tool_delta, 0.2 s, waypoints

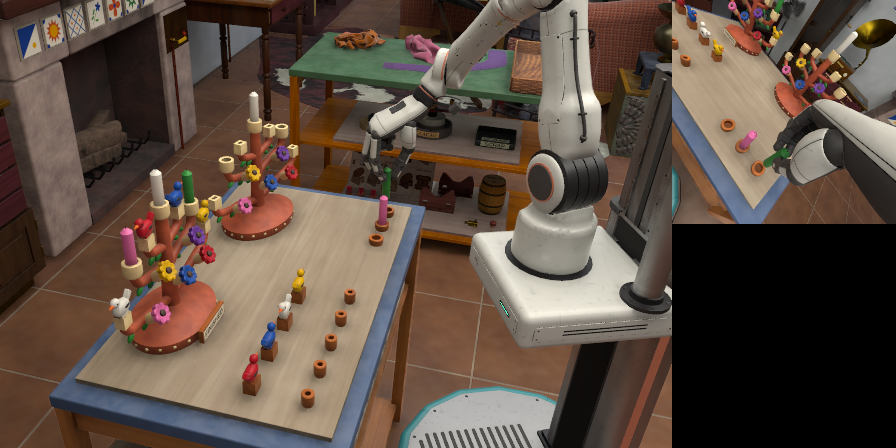R 151 745 1477, -1 100 0, -99 -1 -14, 10, tips 22 51 176, 34 82 178, 8 82 177, -14 57 89, -30 56 80. Base. Camera 879, 1 52 85, 100 -3 0

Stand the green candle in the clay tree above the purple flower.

R489523450500500502490t501516495i498492497m500492497r500500496l501501498 B500500500
